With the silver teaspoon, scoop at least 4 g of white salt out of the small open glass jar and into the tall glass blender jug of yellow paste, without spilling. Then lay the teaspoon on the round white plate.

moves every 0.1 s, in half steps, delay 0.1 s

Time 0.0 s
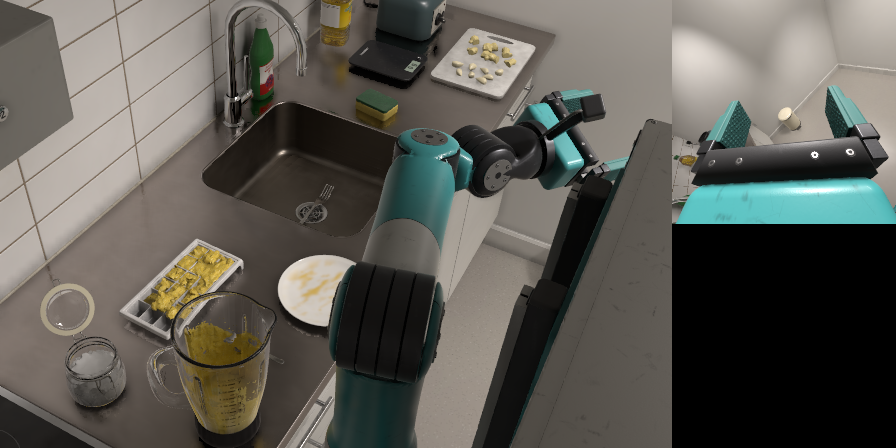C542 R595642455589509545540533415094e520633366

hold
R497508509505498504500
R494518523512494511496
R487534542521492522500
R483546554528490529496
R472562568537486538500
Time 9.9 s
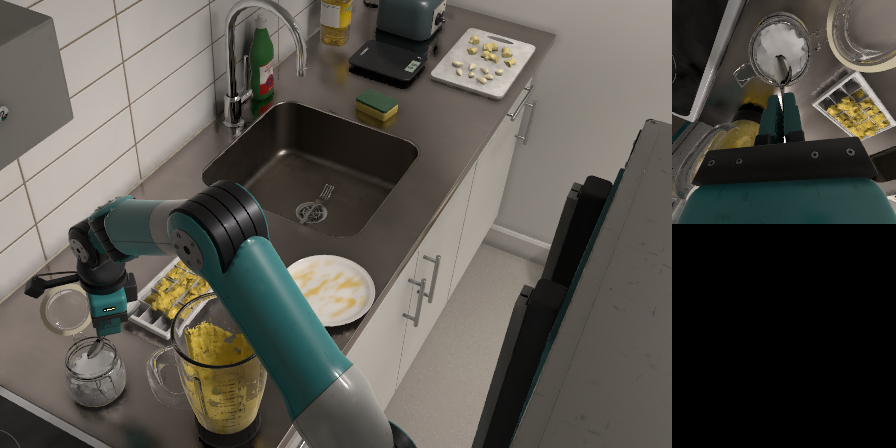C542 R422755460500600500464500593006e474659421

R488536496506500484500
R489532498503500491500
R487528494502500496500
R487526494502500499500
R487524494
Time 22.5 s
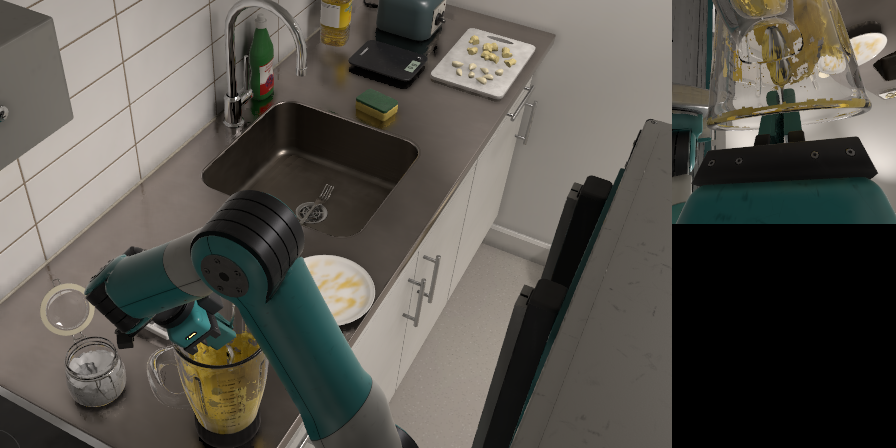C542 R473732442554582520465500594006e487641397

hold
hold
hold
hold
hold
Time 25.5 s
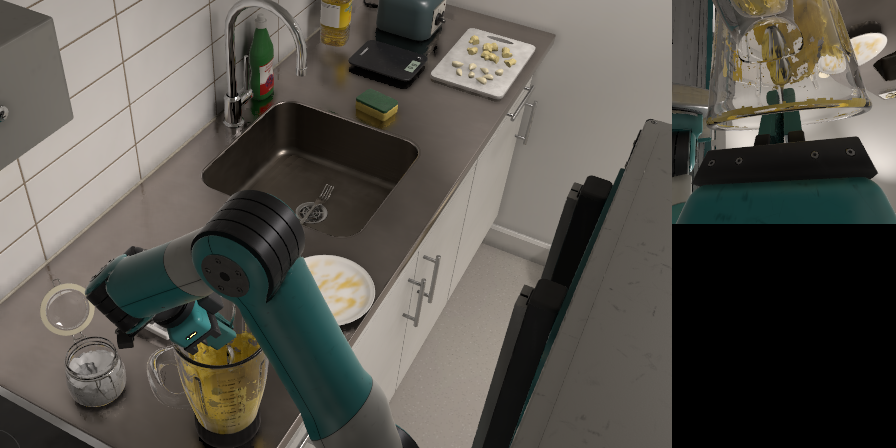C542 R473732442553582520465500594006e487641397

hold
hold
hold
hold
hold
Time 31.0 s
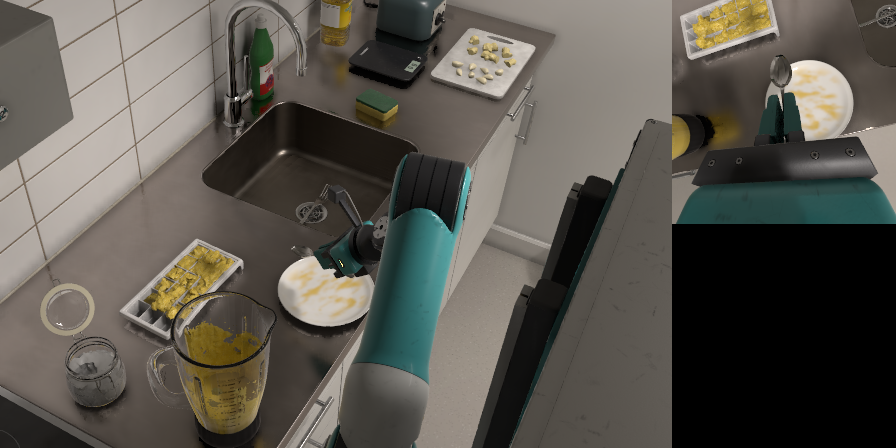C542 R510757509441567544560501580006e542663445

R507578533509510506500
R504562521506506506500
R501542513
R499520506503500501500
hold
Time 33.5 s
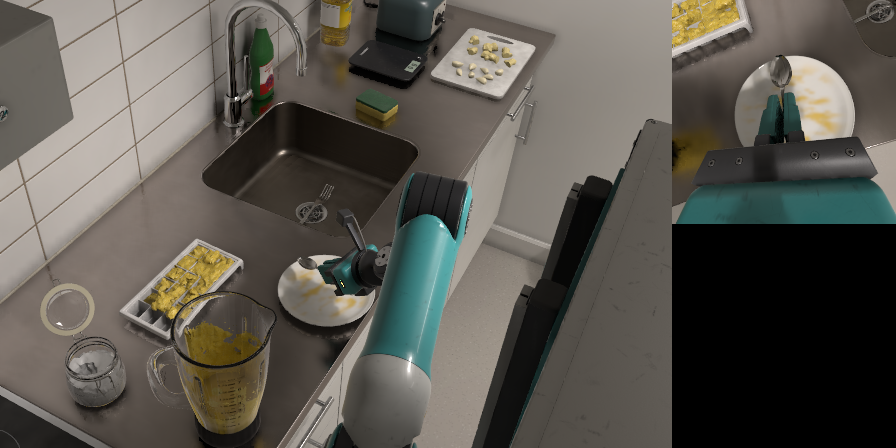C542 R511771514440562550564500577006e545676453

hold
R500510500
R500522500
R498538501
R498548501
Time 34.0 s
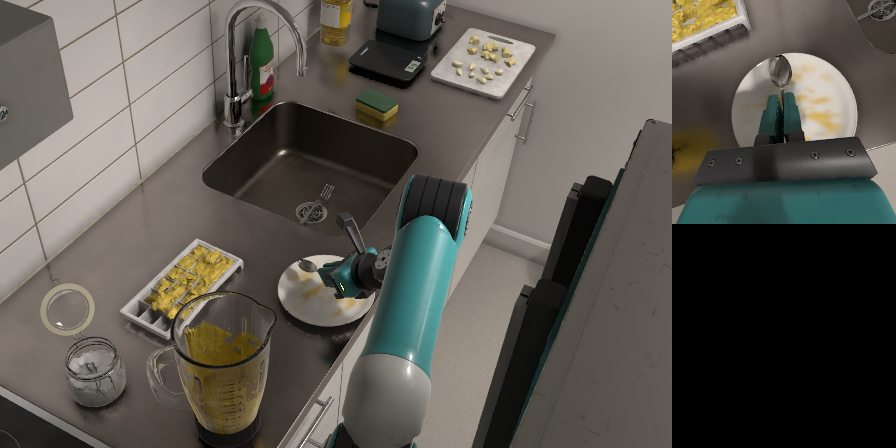C542 R511776515440562550564500577006e545679455

R498544501
R500528500
R500514500
R500506500500500500522
hold
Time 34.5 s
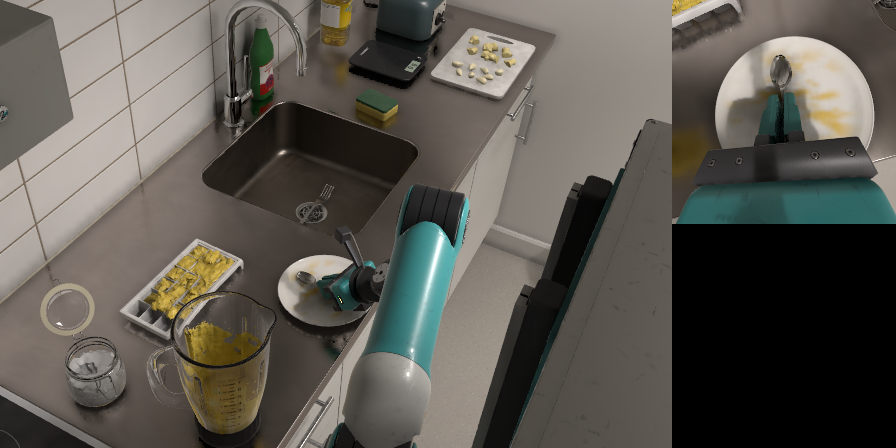C542 R511782515440562550564500577018e546685458

R500500500
hold
hold
hold
hold
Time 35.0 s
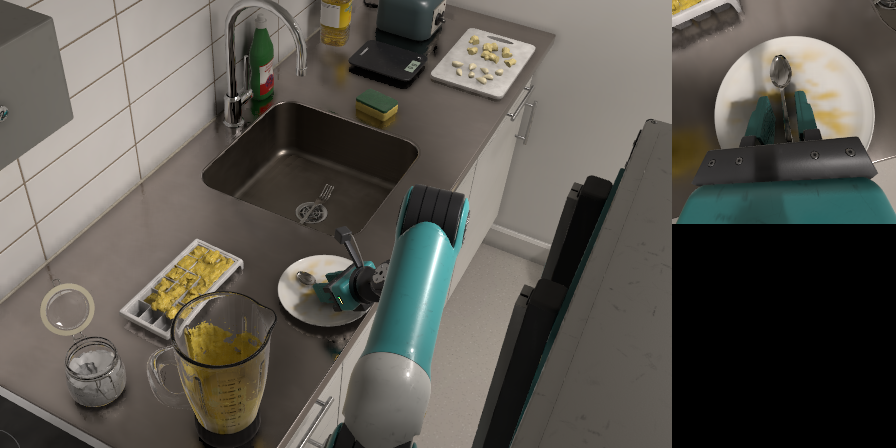C542 R511782515440562550564500577028e546685458

hold
hold
hold
hold
hold
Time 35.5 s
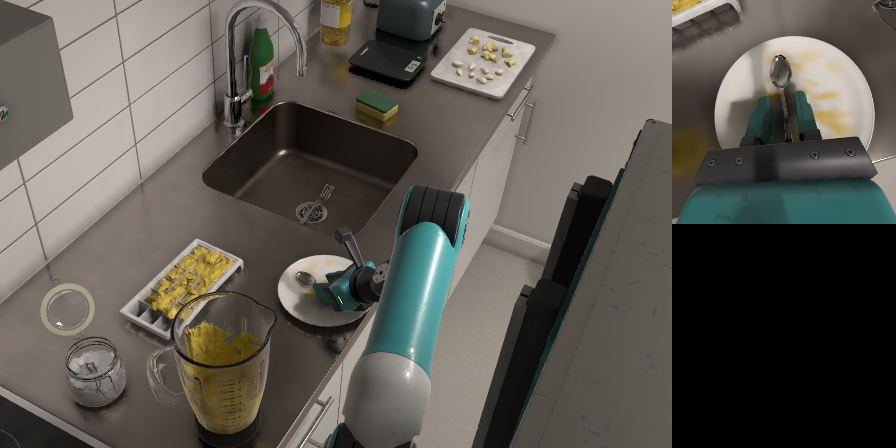C542 R511782515440562550564500577028e546685458

hold
hold
R502488499500500500504
R504472495500500500513
R509446492498500497500
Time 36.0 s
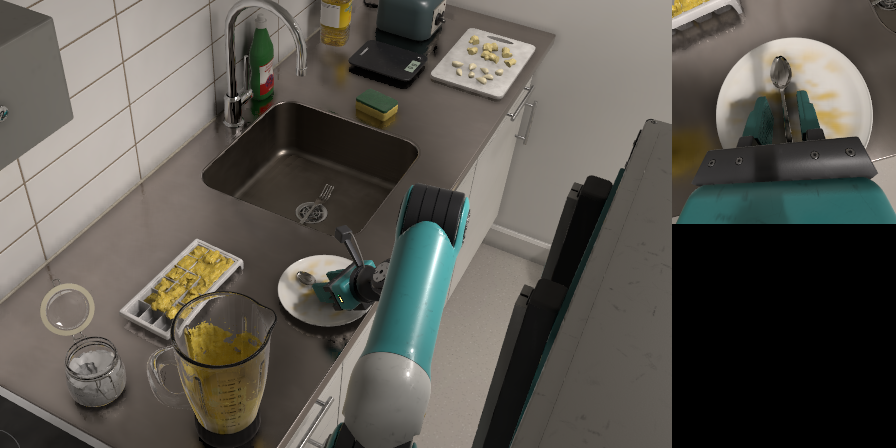C542 R512778514440562550564500577041e546683457

R512424490495500492510
R517410486486500483500
R520410483479500475508
R520414480475500473500
R520418483474500471508
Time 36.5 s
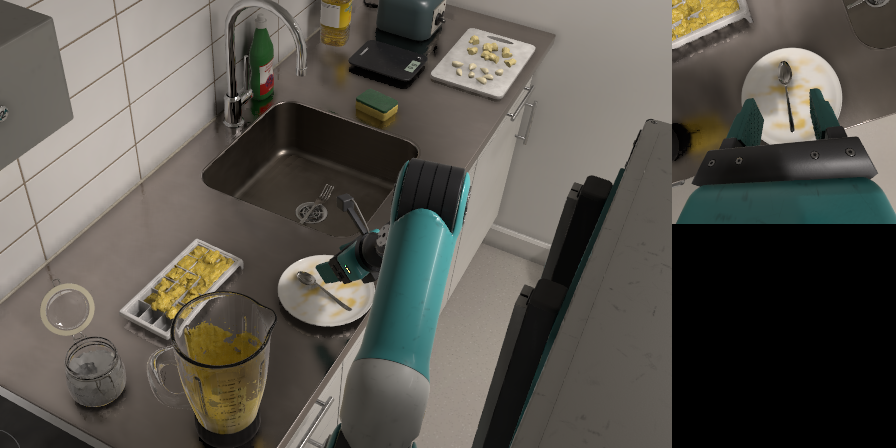C542 R516758511451577541564500577059e540661443

R521418484474500471500
R518426484477500472503
R516444487481500479500
R509462492487500484500
R505482497493500493500
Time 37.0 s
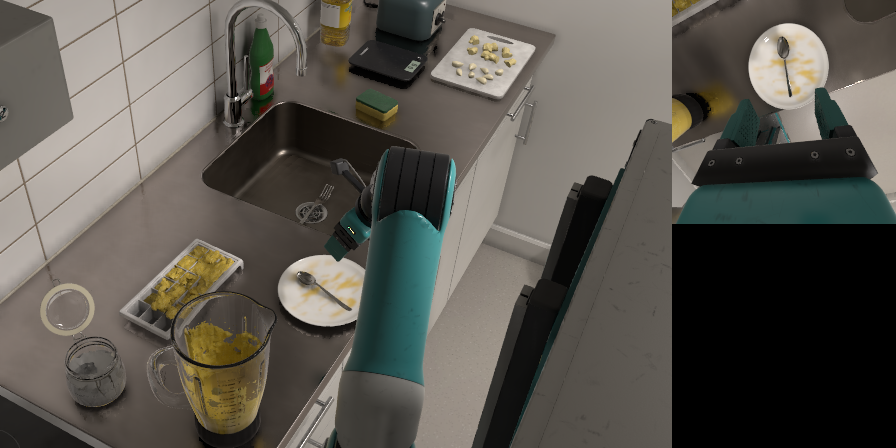C542 R520741507469591526565500576070e533650433

hold
hold
R500500500
hold
hold
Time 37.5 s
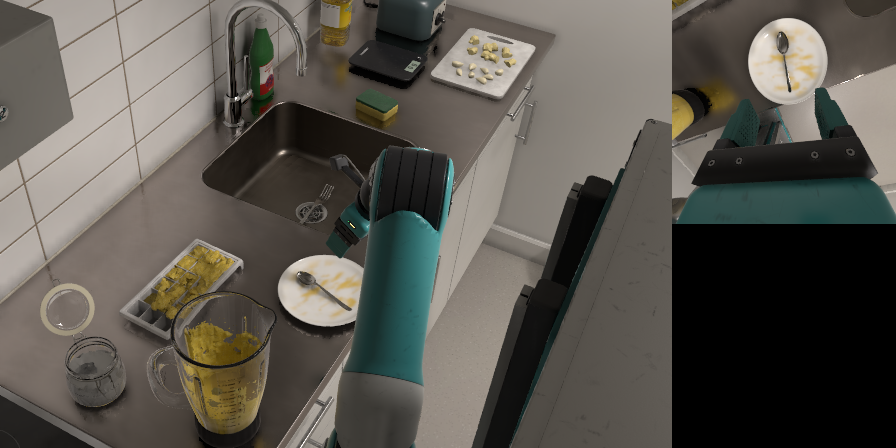C542 R520741507469592526564500576070e533649432

hold
hold
hold
hold
hold
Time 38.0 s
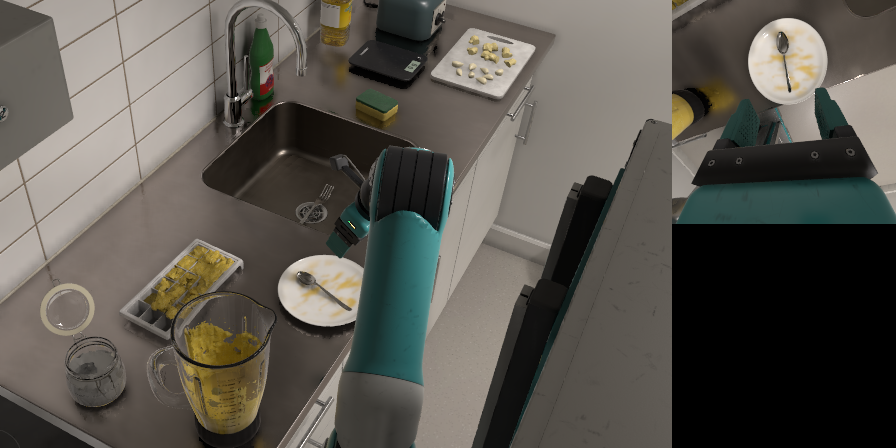C542 R520741507469592526564500576070e533650432

hold
hold
hold
hold
hold
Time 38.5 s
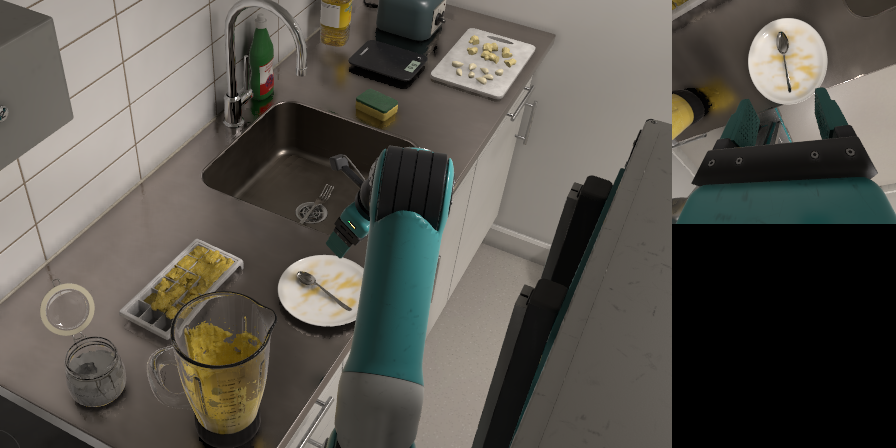C542 R520741507469592526564500576070e533650432

hold
hold
hold
hold
hold
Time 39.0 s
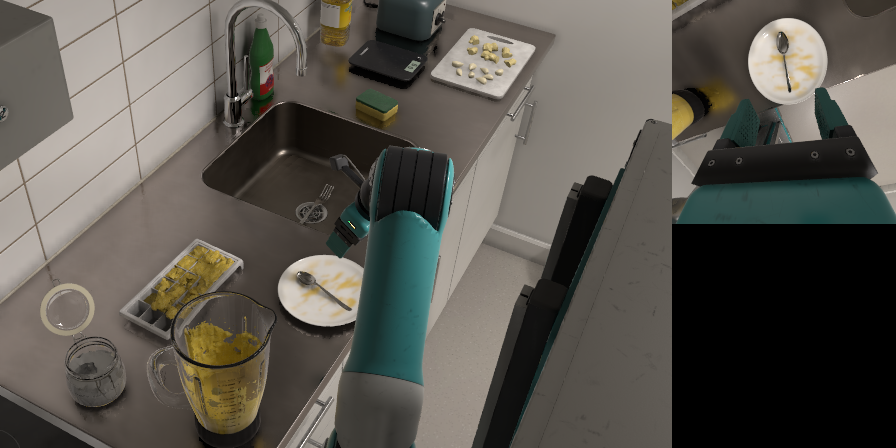C542 R520741507469592526564500576070e533650432

hold
hold
hold
hold
hold
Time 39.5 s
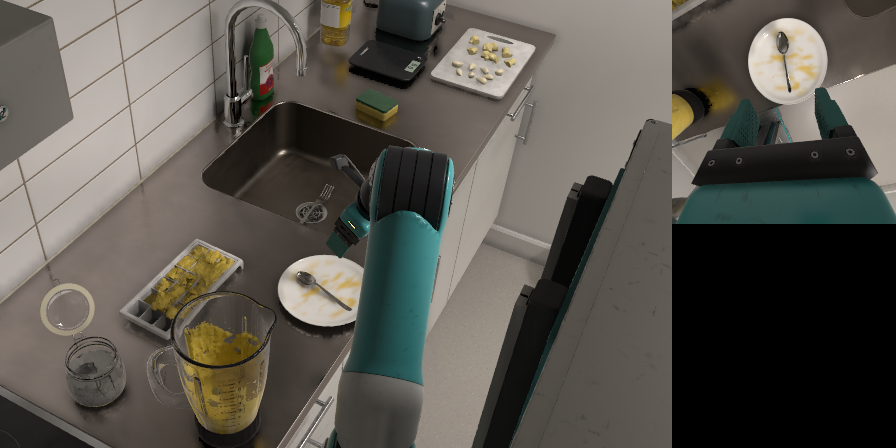C542 R520741507469592526564500576070e533650432

hold
hold
hold
hold
hold
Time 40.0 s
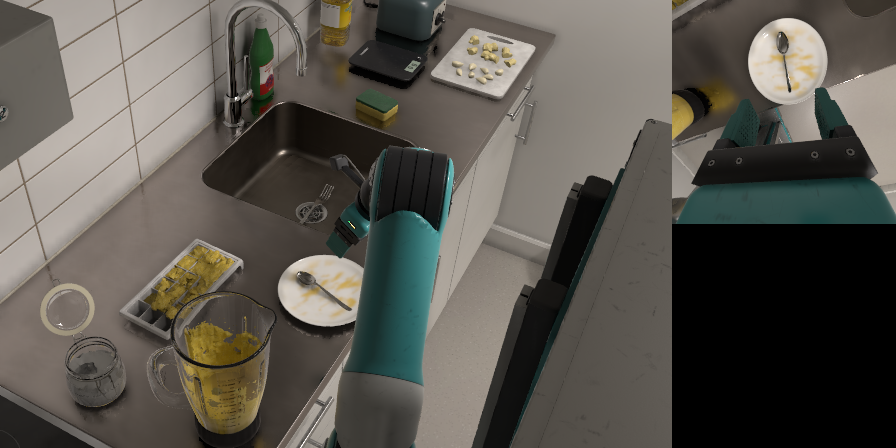C542 R520741507469592526564500576070e533650432

hold
hold
hold
hold
hold
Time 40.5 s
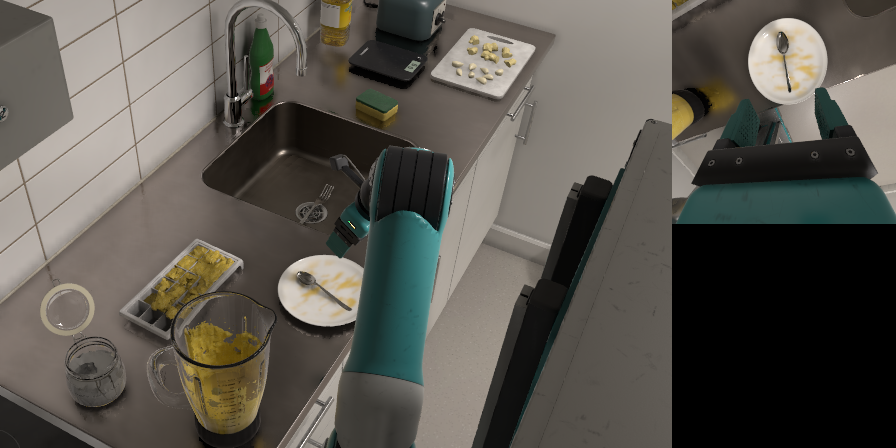C542 R520741507469592526564500576070e533650432

hold
hold
hold
hold
hold
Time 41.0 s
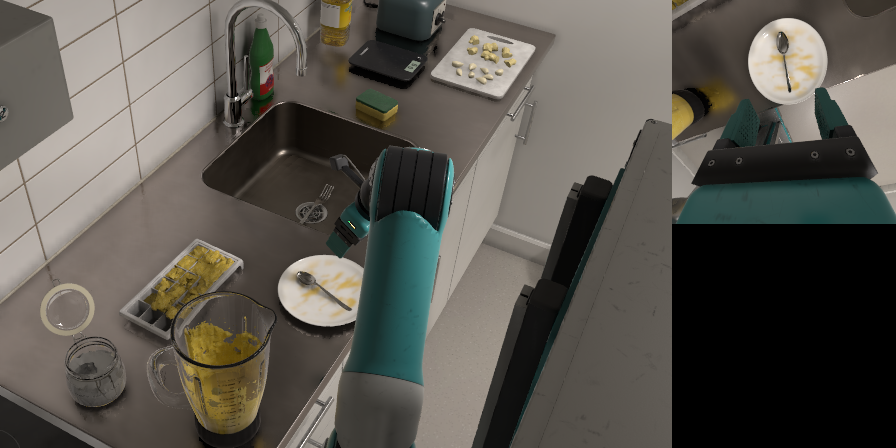C542 R520741507469592526564500576070e533650432

hold
hold
hold
hold
hold
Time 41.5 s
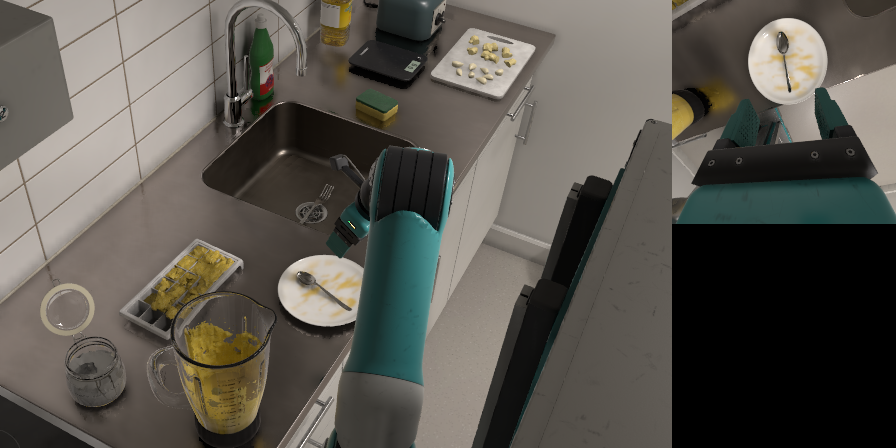C542 R520741507469592526564500576070e533650432

hold
hold
hold
hold
hold
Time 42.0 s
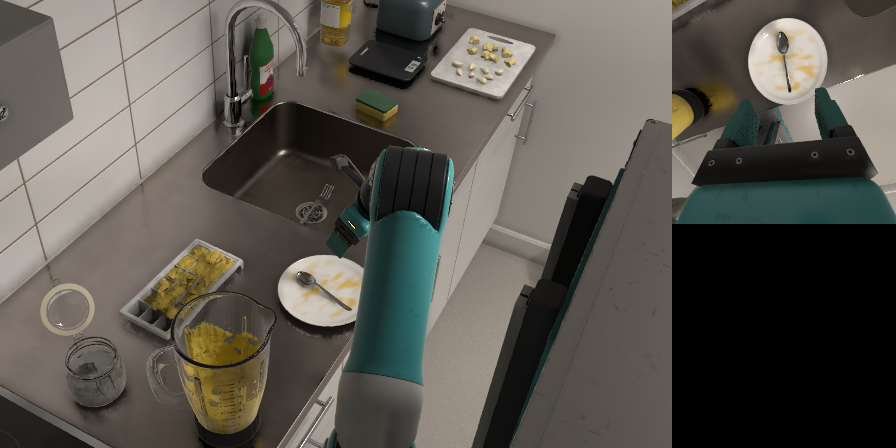C542 R520741507469592526564500576070e533650432

hold
hold
hold
hold
hold
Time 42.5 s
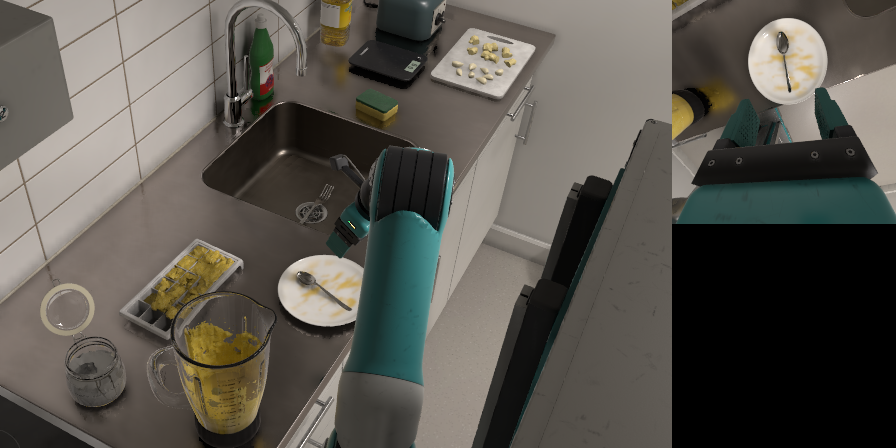C542 R520741507469592526564500576070e533650432

hold
hold
hold
hold
hold
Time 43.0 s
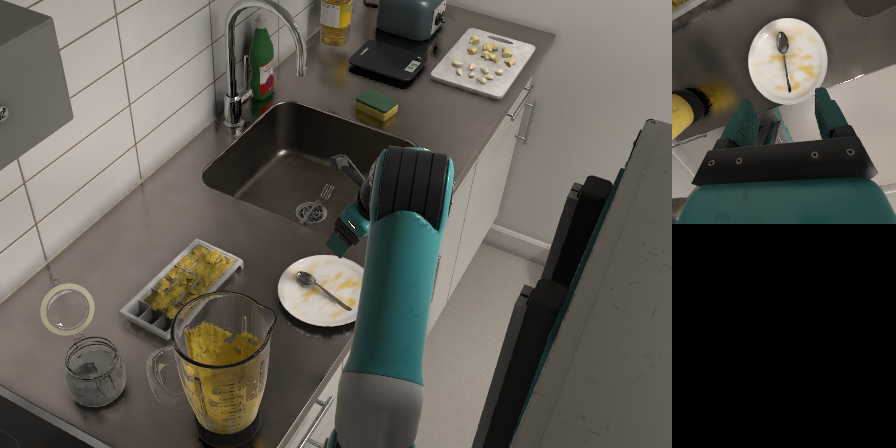C542 R520741507469592526564500576070e533650432

hold
hold
hold
hold
hold
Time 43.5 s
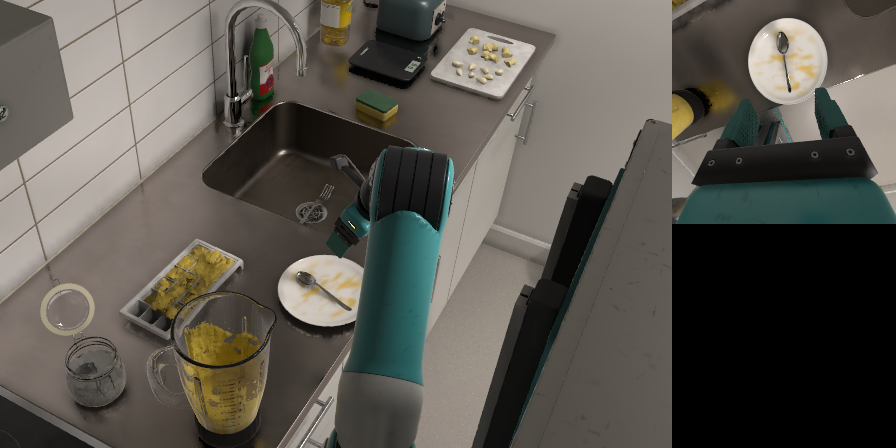C542 R520741507469592526564500576070e533650432

hold
hold
hold
hold
hold
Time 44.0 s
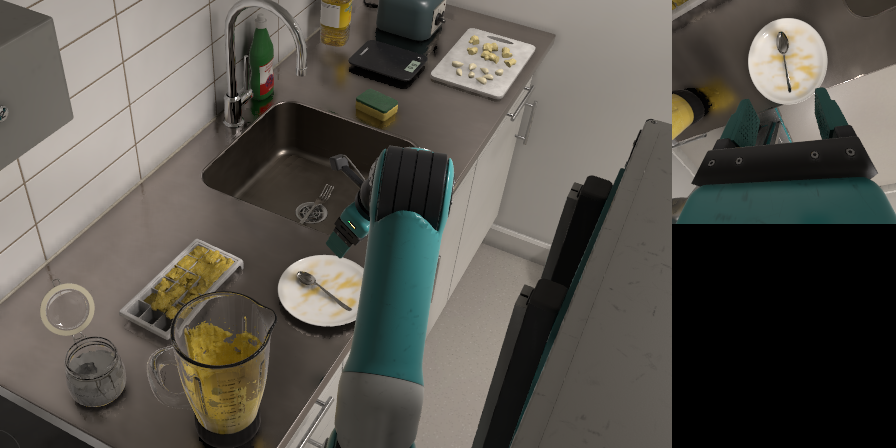C542 R520741507469592526564500576070e533650432

hold
hold
hold
hold
hold
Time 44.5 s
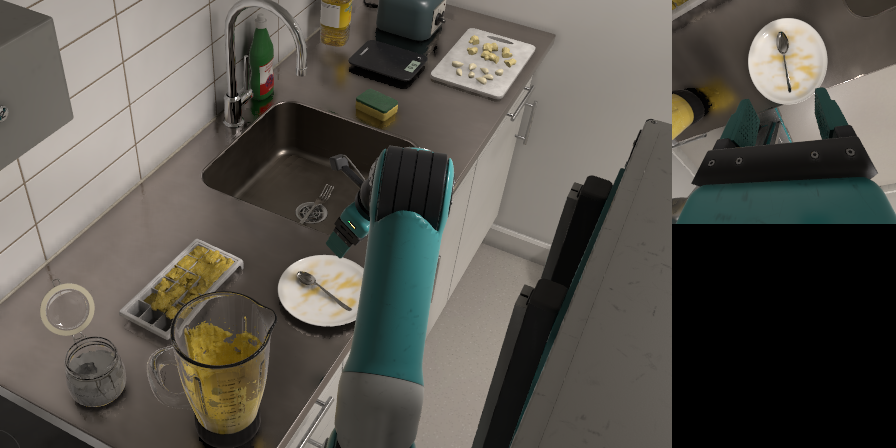C542 R520741507469592526564500576070e533650432

hold
hold
hold
hold
hold
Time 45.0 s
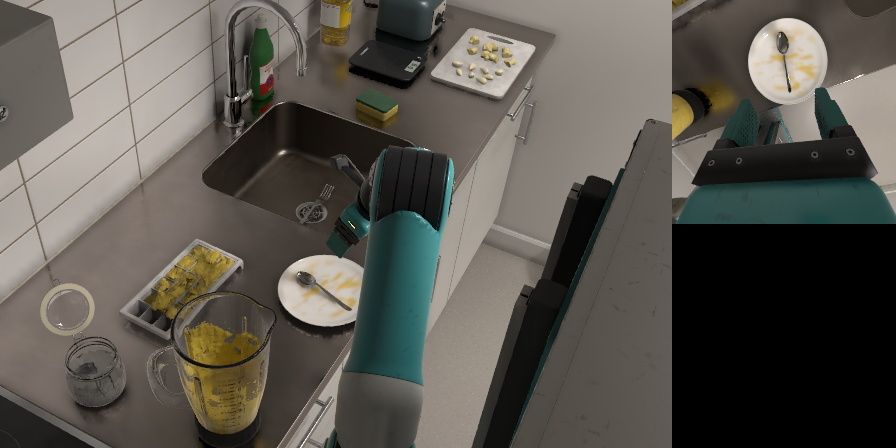C542 R520741507469592526564500576070e533650432

hold
hold
hold
hold
hold
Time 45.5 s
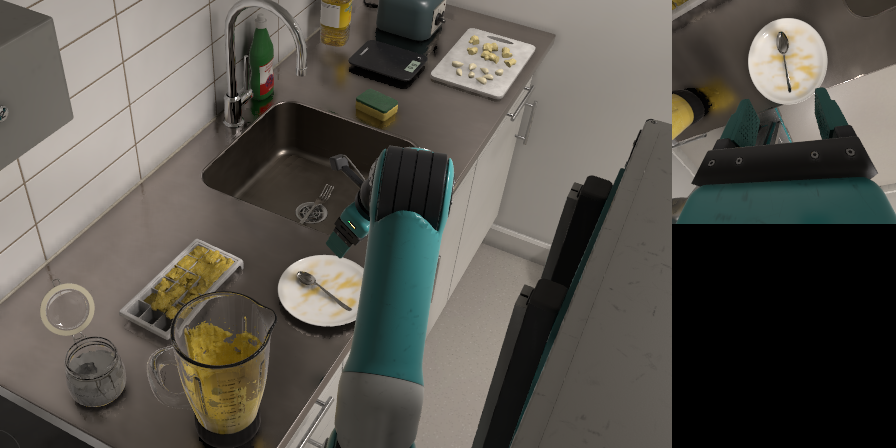C542 R520741507469592526564500576070e533650432

hold
hold
hold
hold
hold
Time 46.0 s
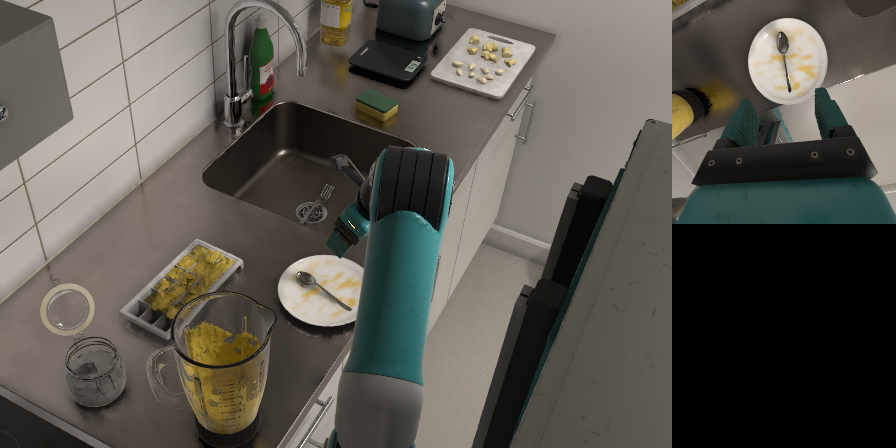C542 R520741507469592526564500576070e533650432

hold
hold
hold
hold
hold
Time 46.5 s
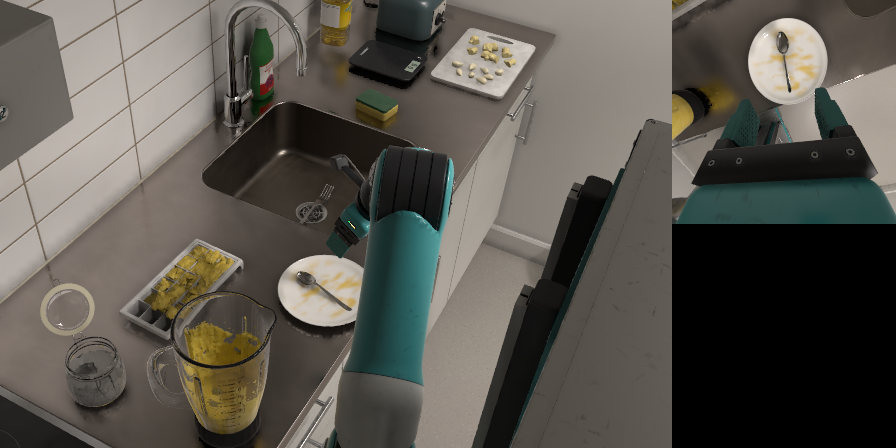C542 R520741507469592526564500576070e533650432

hold
hold
hold
hold
hold
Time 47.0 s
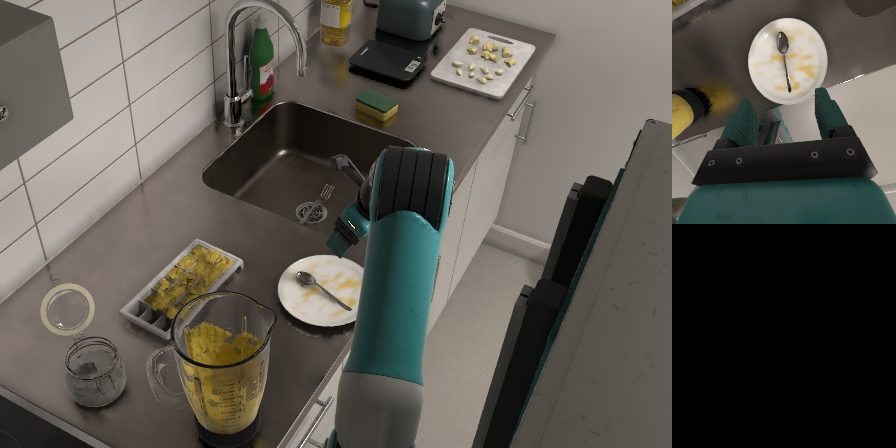C542 R520741507469592526564500576070e533650432

hold
hold
hold
hold
hold
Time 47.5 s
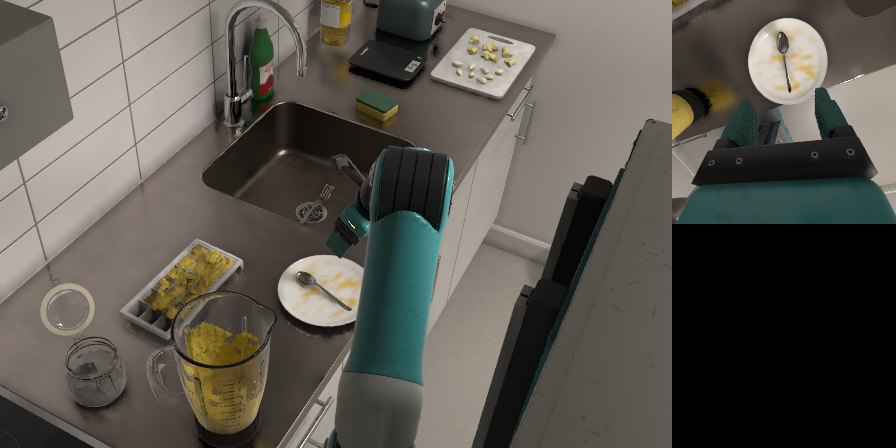C542 R520741507469592526564500576070e533650432

hold
hold
hold
hold
hold
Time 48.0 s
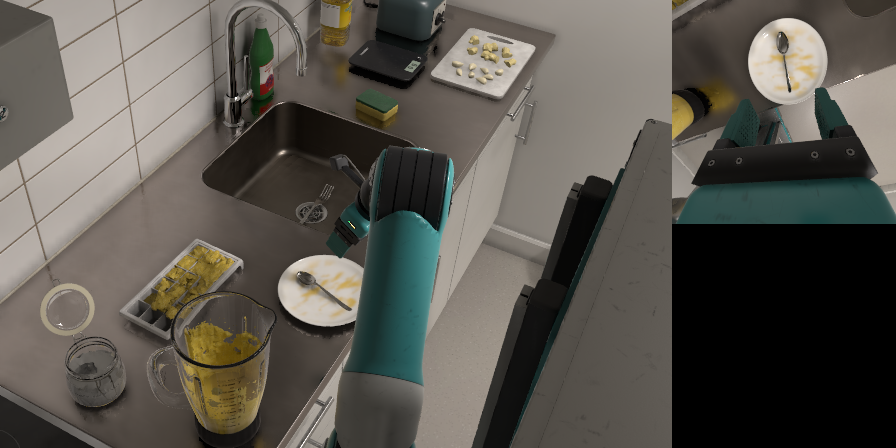C542 R520741507469592526564500576070e533650432

hold
hold
hold
hold
hold
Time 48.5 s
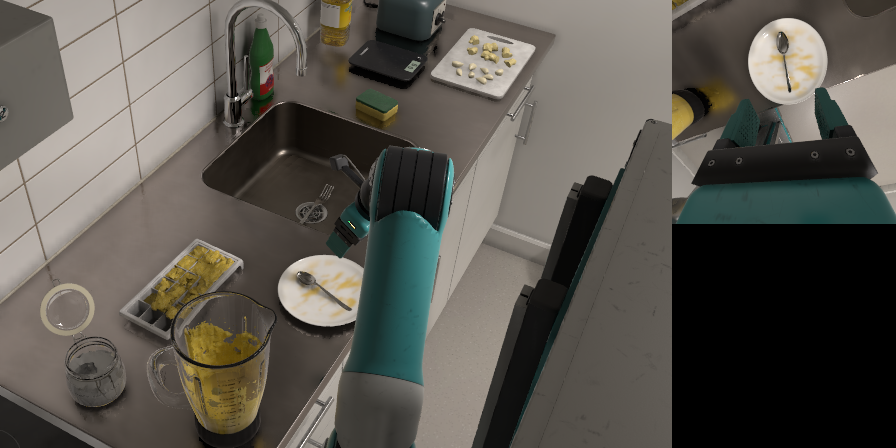C542 R520741507469592526564500576070e533650432

done
